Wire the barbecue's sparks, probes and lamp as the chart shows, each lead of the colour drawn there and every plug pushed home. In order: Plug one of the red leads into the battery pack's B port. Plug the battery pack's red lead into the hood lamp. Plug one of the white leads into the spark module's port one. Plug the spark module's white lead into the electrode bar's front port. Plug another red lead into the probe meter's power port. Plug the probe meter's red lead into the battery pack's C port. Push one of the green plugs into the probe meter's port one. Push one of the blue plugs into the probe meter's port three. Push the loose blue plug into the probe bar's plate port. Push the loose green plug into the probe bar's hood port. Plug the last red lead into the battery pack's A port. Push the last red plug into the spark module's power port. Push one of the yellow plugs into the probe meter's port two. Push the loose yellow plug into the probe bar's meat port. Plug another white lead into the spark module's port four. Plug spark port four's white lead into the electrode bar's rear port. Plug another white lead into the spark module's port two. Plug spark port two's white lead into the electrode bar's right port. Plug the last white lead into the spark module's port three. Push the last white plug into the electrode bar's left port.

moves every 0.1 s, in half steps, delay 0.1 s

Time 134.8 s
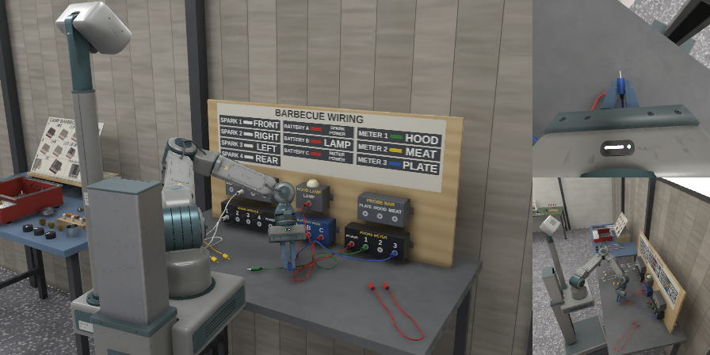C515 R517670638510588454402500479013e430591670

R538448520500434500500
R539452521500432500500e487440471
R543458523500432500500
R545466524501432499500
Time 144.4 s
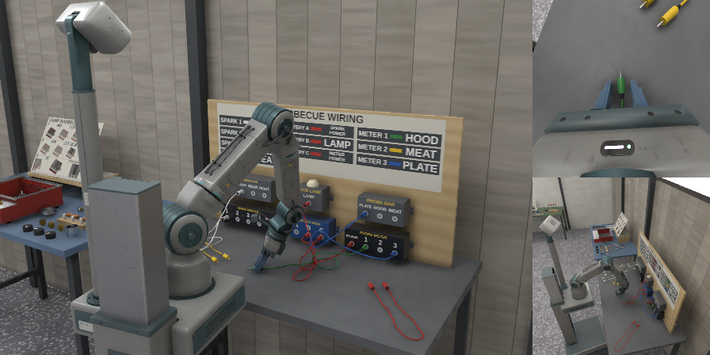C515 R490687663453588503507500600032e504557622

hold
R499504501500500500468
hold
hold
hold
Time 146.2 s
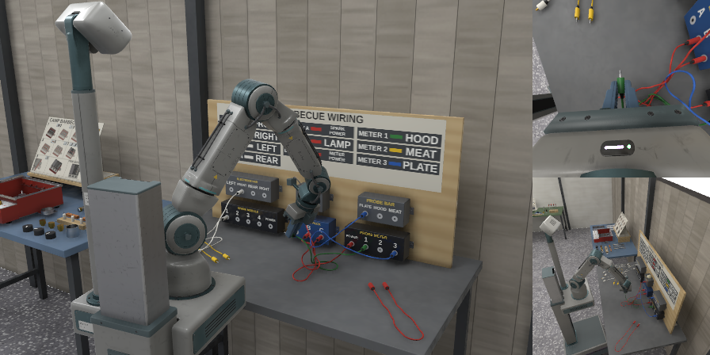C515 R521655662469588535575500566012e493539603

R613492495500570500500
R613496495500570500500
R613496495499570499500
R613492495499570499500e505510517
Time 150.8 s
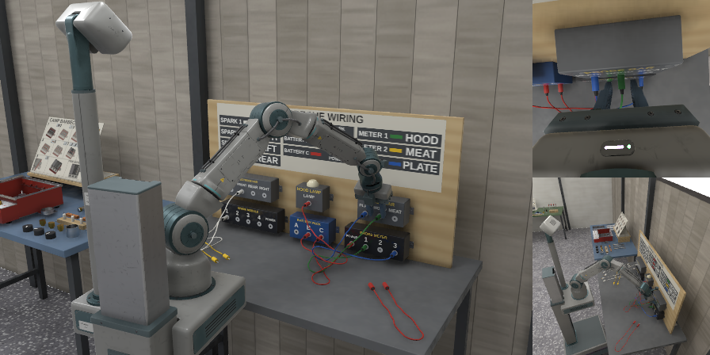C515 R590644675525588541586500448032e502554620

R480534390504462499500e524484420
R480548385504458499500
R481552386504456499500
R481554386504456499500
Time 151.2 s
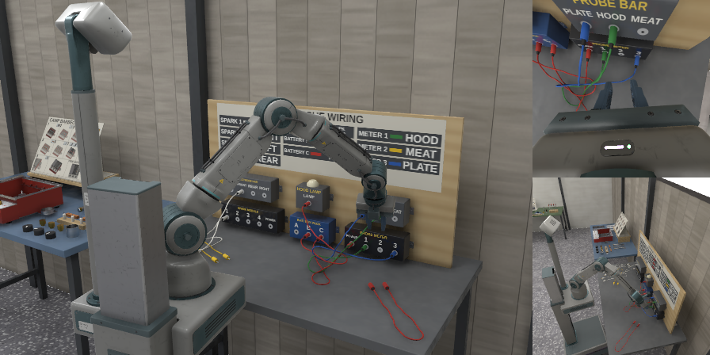C515 R586649653514587548596500472032e507550604

R480554385504456499500
R481554398503460500500
R483556417503466500500
R488556446503476500500
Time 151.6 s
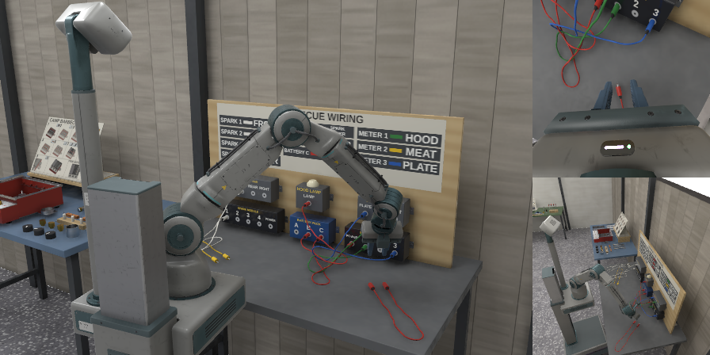C515 R582661629499585552600500502032e515555588

R491548473501486501500
R495534494500494500500
R497522506500498500500
R498514504
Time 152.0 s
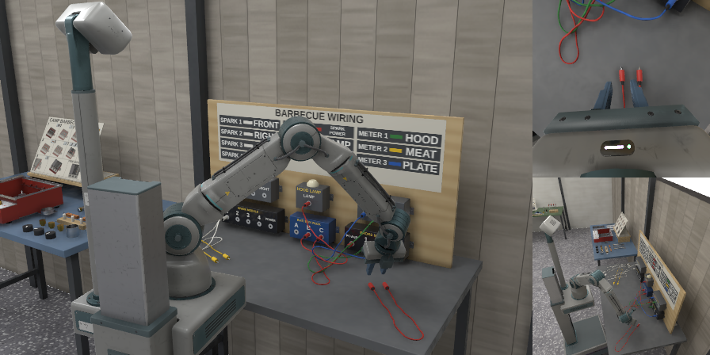C515 R580671621492584553599500515032e521561583

R500510503
hold
hold
hold
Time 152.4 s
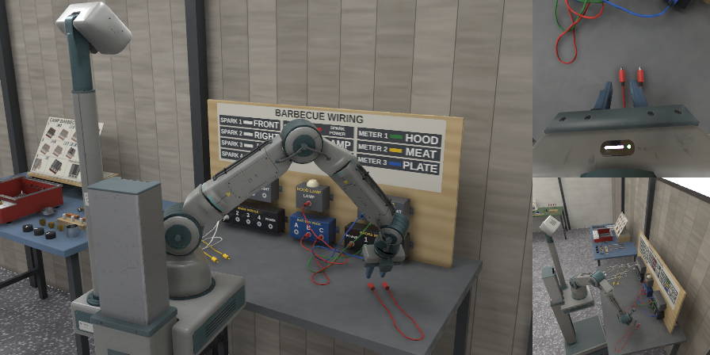C515 R579673622492584553599500515032e522562583

hold
R498516510
R498534518
R498548527499500499500
R498550527
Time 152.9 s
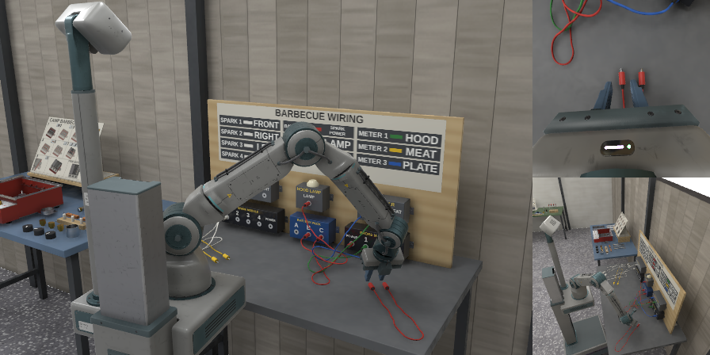C515 R579678625492585553599500515032e523564584

R495542521
R498530513
R500518506500502500500
R500508503
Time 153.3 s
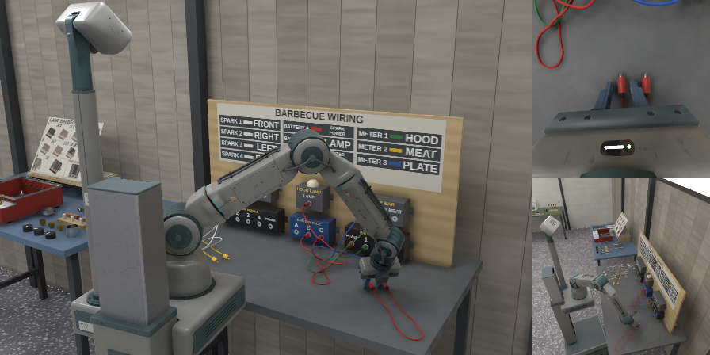C515 R579686629492585552599500515032e526570586

hold
hold
R500504503499500501468
hold
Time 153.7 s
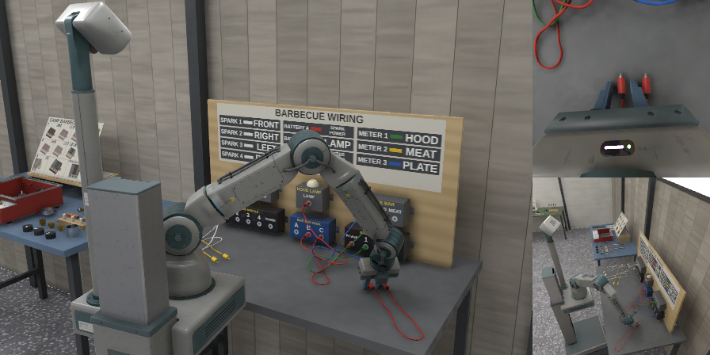C515 R579686629493585553599500514030e526570586

hold
R497504500
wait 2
R497484497
R496460493e483470505
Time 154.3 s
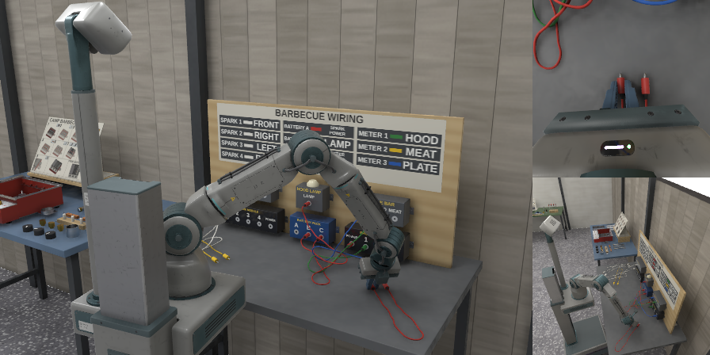C515 R579686629493585552599500514012e526570586

R492424497500504500500e463444507
R480402508499508499500
R465390524494512500500
R453388541490516501500
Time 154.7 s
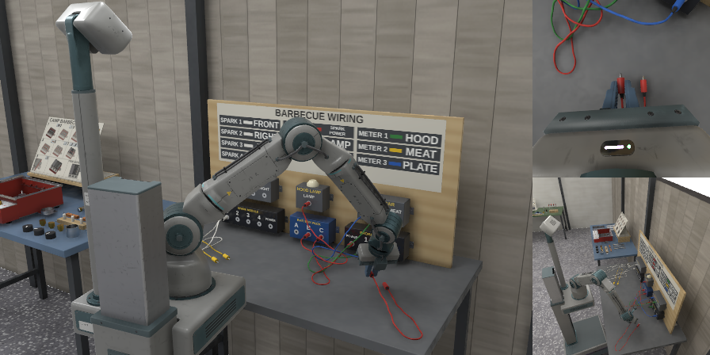C515 R577672629494585552599500511012e519559588

R445390552484518501500
R439396557479520501500
R427410566479520501500
R417426572480520502500
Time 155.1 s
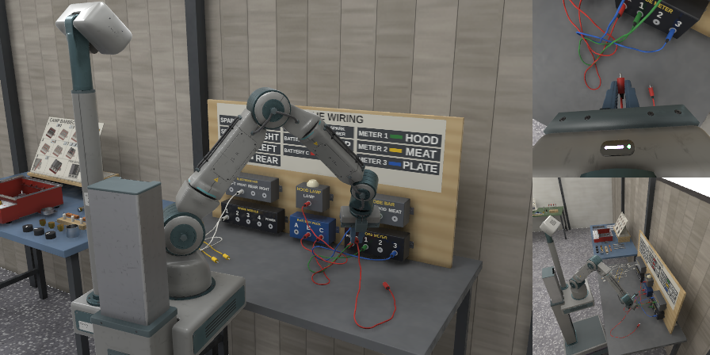C515 R566649639501590543600500498012e498541596

R407450579481520504500
R401470582486522502500
R398490584493522501500
R397506586499520501500
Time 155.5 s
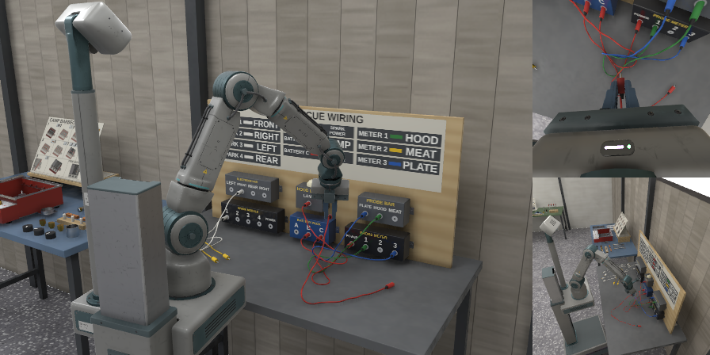C515 R547637656506595531598500482012e478532604

R401526585506520500500
R408544583511522498500
R418564579517522495500
R430584574520522492500
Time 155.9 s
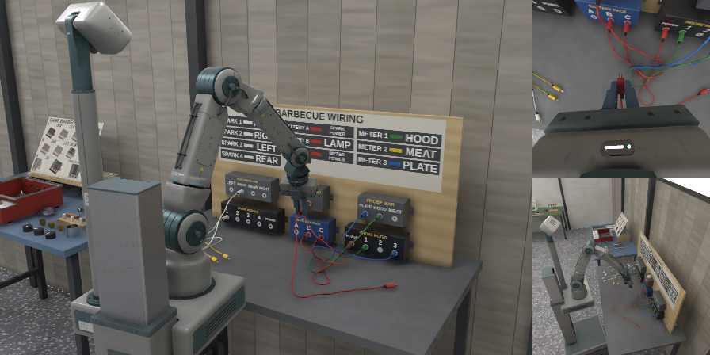C515 R526642674511594533594500467012e469530609

R443598568520522492500
R456602564517520492500
R477596571513516493500
R495584582511514495500
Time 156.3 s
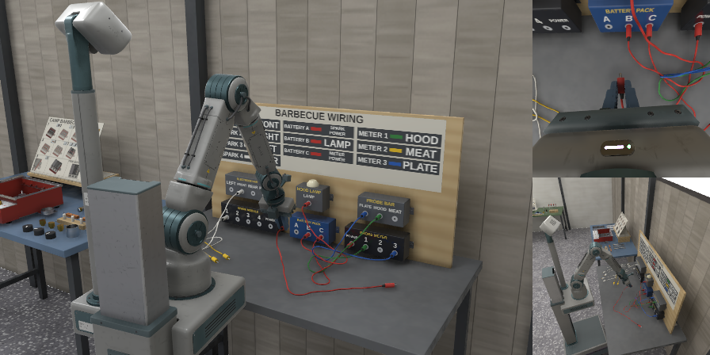C515 R513662689523588542588500453012e476537620

R516564587
R531544583501504499500
R536524568500502500500
R530512549
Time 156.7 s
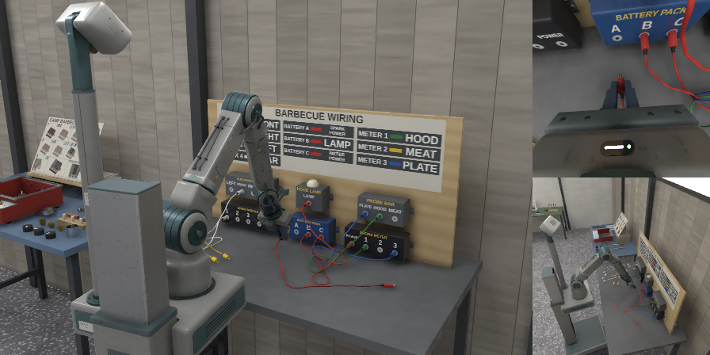C515 R515676707528585545585500447012e482551637

R522506529
R514504517
R508502512
R507500507
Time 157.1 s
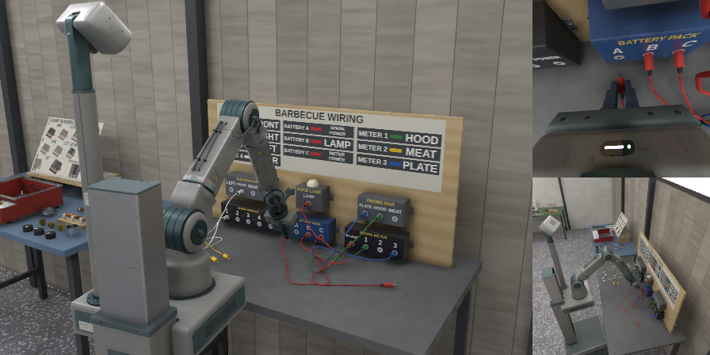C515 R520678714528585545585500447012e480556643

hold
hold
R500500500
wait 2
R503498506
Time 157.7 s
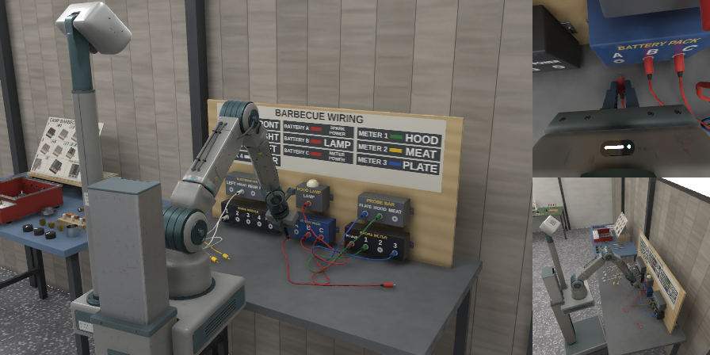C515 R520678715528585545585500447012e480557643

R507496513
R509496519
R511498517
R509500516
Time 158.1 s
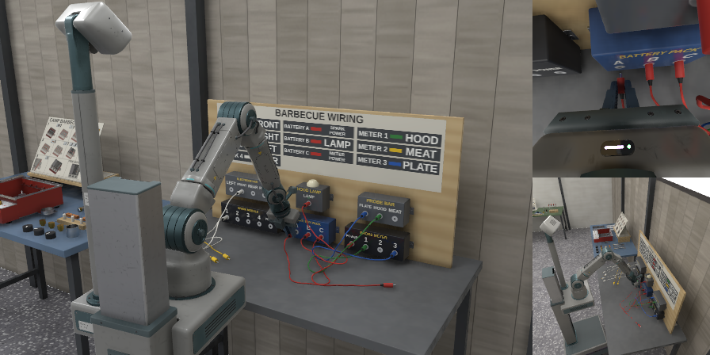C515 R522677718528585545585500447012e478558645

R509502513
R511500514
R511500517
R512500519
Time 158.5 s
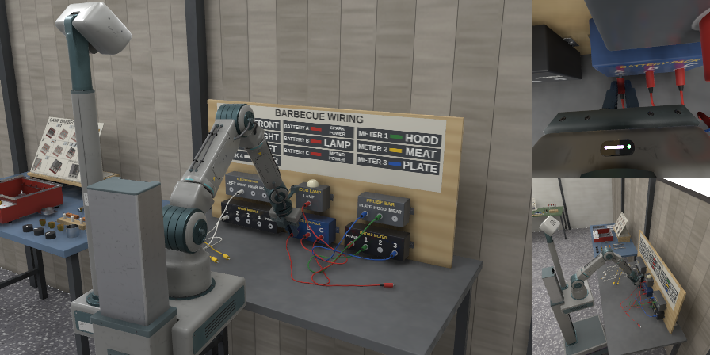C515 R524677721527585544585500447012e477559648

R515500522
R514500520
hold
R505500509
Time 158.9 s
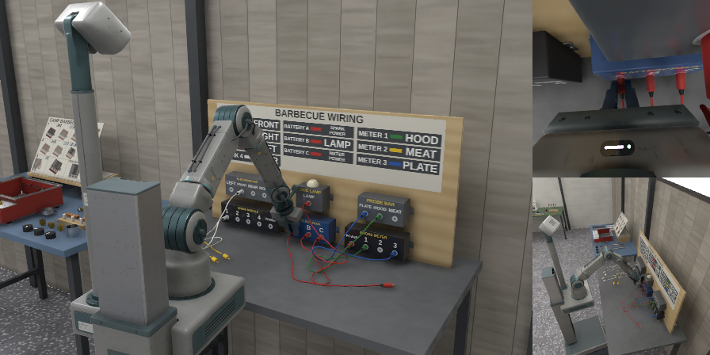C515 R524677722527586544585501447012e475561649

R503500503
R501500501
hold
hold
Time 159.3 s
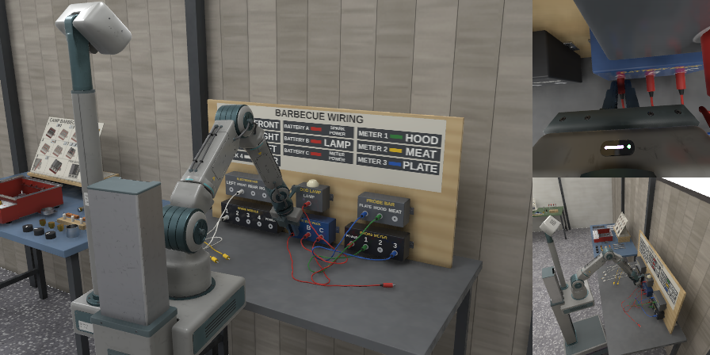C515 R524677722528585544585500447012e476560649

R501500501500500500520
hold
hold
hold
R497490494
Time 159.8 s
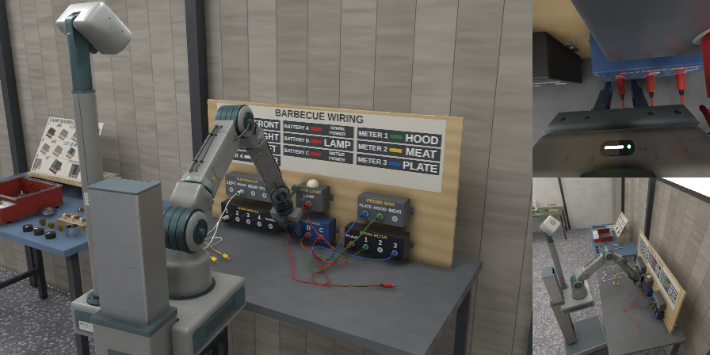C515 R525677722528585545585500447032e476560649

R491474484
R481458463499504499500
R471450437499512499500
R462452410500520500500
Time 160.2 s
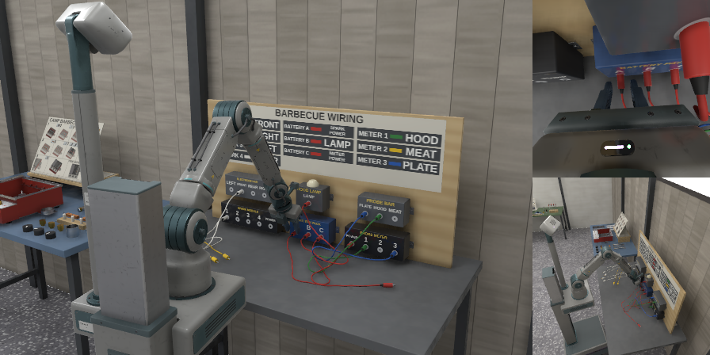C515 R523673718529585544584500446032e473555645

R457458387500528500500
R466468376499534499500e451438439
R483474371497538500500e461448441
R518484373499538501500e480462450
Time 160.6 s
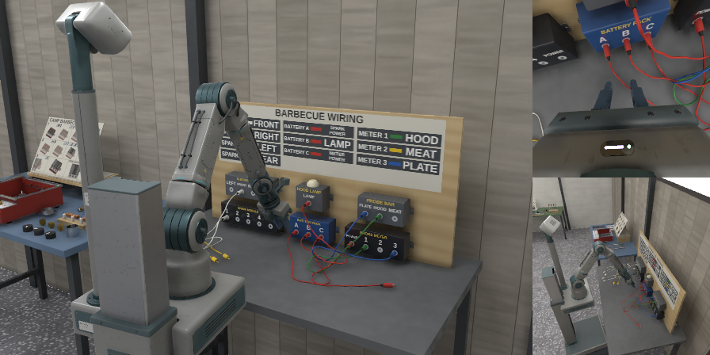C515 R514663697537585539572500431032e464541633

R557494386500538500500e507480466
R588504401499538499500e529496481
R606508411497536500500e543506493
R610510419499534501500e547512500
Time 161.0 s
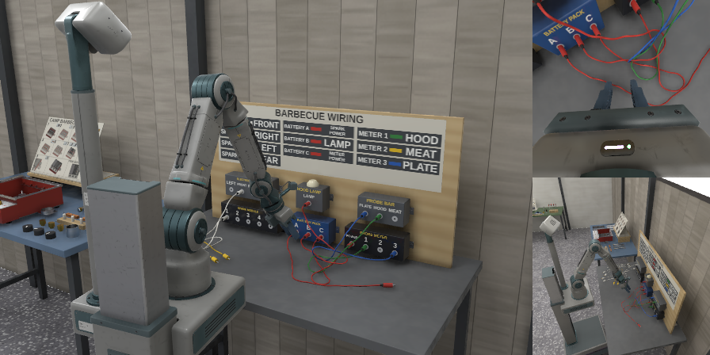C515 R524661673546585527551500414032e465536624

R611510420500532500500e545518504
R611510423500532500500e542524510
R610508421500534500500e539528521
R610508421500534500500
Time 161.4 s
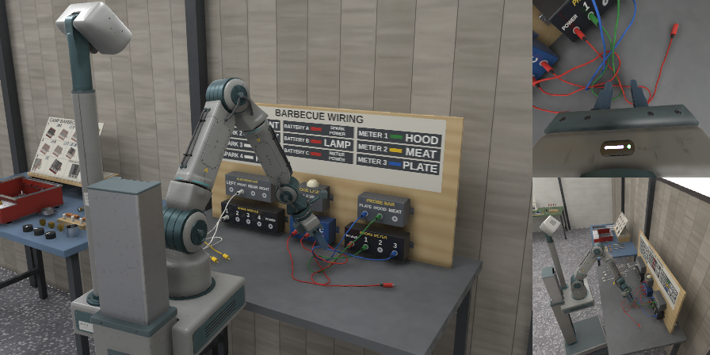C515 R548663655551585515528500404032e475540625

R610510421499532499500
R606514426499530499500e538554546
R597522437500528500500e541562547
R576528453500520500500e544556530
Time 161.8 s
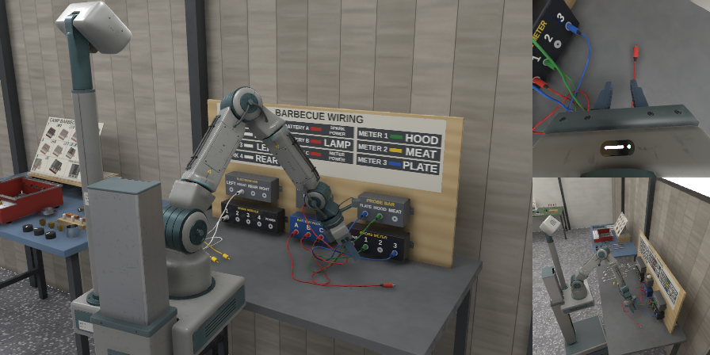C515 R571665639553585502505500400032e483549632

R552532471499512499500
R529528487500506497500
R513522496
R507514499
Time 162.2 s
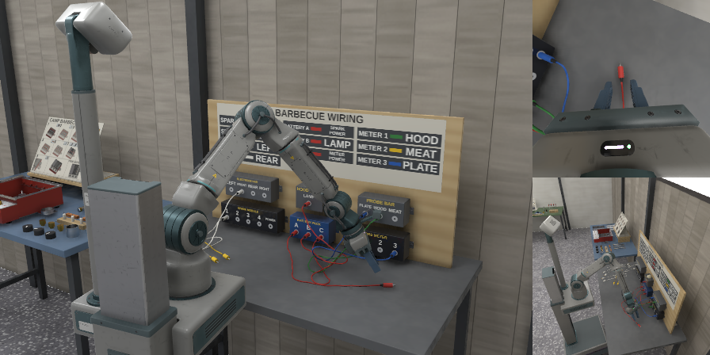C515 R584671632553585497494500400032e492558636

R504508502
R501504501500500500500
R500502500
hold
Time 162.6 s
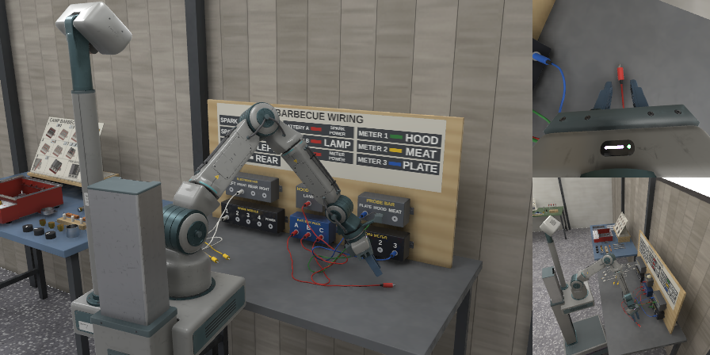C515 R585674632553585497494500400032e494559635

hold
R511512500
R523526501
R530542500501498501500
R530544500
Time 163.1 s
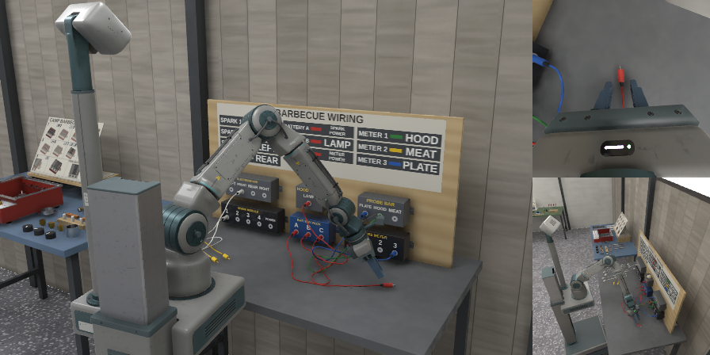C515 R587676632553585497494500400032e497561635

R523536498
R513524502
R506514500
R503508500
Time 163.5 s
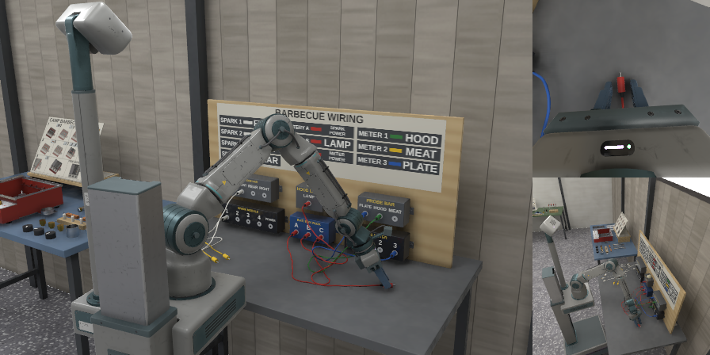C515 R592684631553585498495500400032e505567632

R501504499
hold
hold
R500502500500500500468
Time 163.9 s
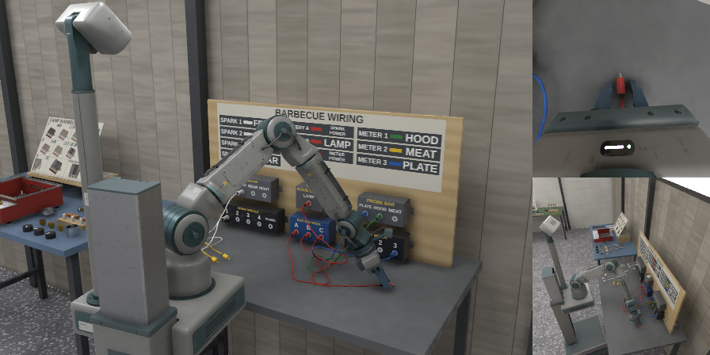C515 R592685631553585498495500400032e506567631

hold
R500502506
hold
hold
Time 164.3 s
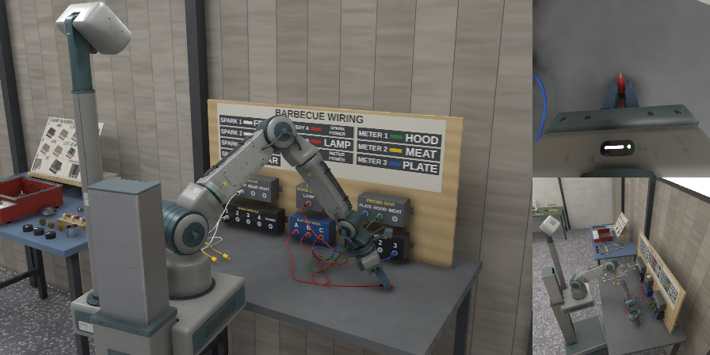C515 R592685631553585497495500400012e506567631

hold
R496482501
R487460504
R471434510500496500500
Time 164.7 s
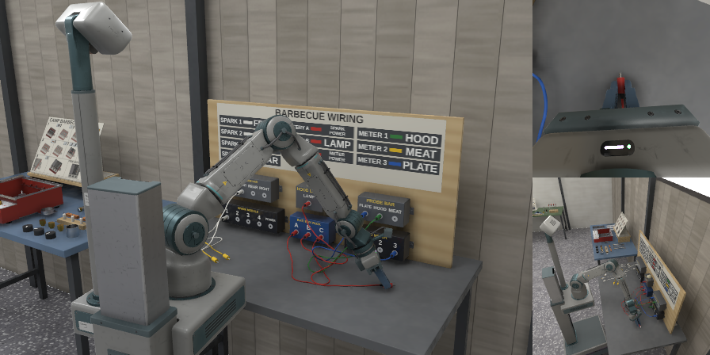C515 R592684631553585498495500400012e505566632

R454420524500490500500
R434418540500482500500
R416426554499476501500
R407436562499472501500
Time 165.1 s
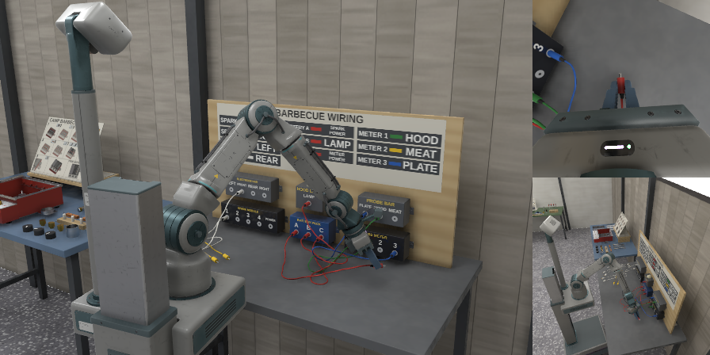C515 R582669637553585502503501400012e491555633

R403446566500472500500
R399456568500472500500
R395466569500470500500
R392478572500470500500
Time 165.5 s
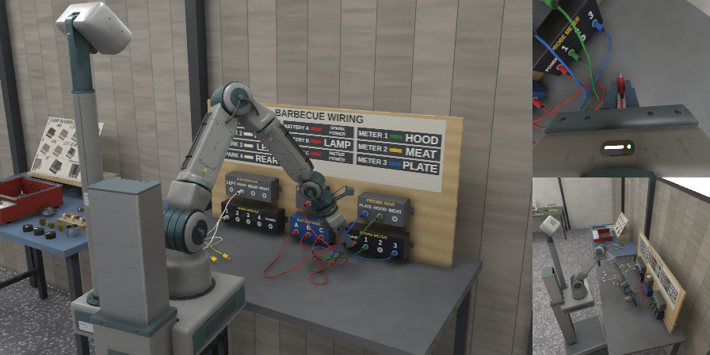C515 R562657650552585512523500403012e473542629

R390488570499472501500
R390496570499472501500
R389500571500472500500
R390502570500472500500
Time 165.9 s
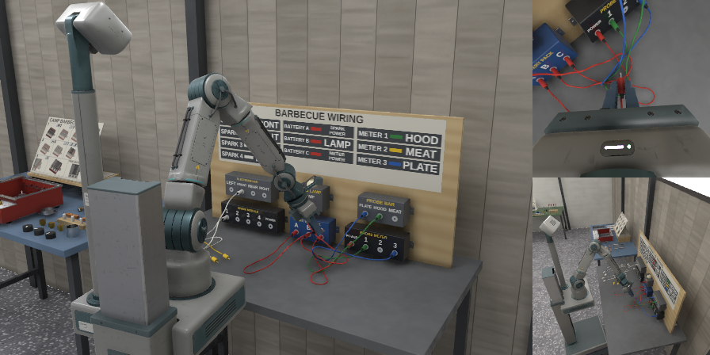C515 R538653666548585522543500410012e460536627

R392504572500472500500
R393512576500472500500
R399520576500472500500
R404532579501472501500e502512520
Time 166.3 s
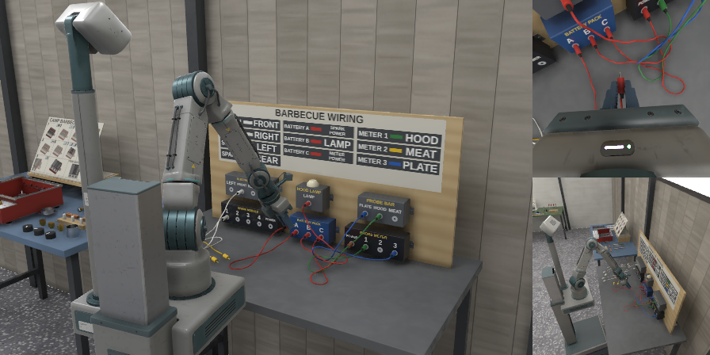C515 R515655681542585532561499420012e450535627

R407542582501472501500e520518530
R417552584501472501500
R426556588500472500500
R453556593501476501500
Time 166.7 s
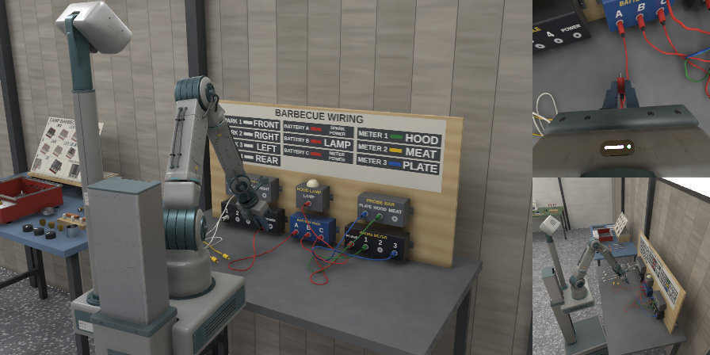C515 R495664699535585540576500435012e451540634

R479550597501482501500
R511540594501490501500
R528530586500494500500
R533518565
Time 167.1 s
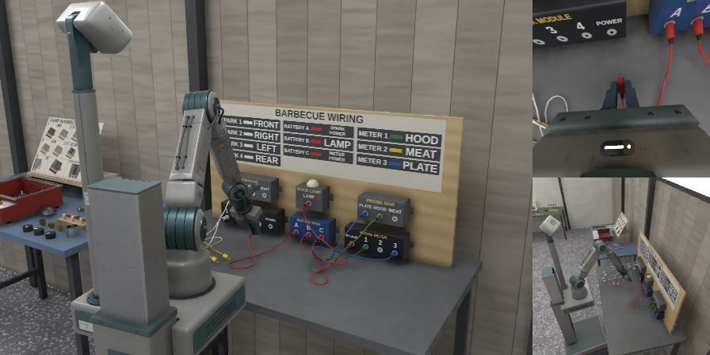C515 R490674719529585544584500445013e452551648

R528510545
R522504526
R515502516
R510500510
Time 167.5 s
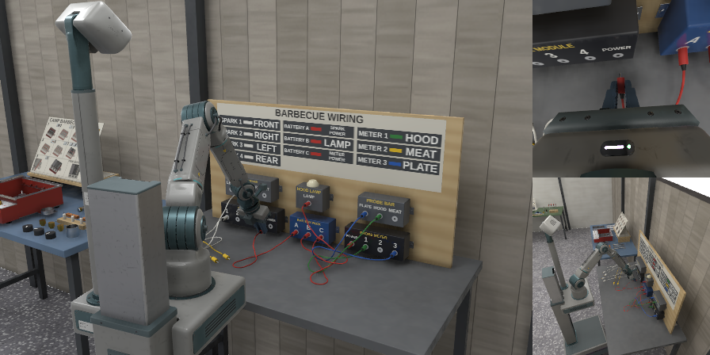C515 R495677729528585544584500446013e450560655

R504502507
hold
hold
hold
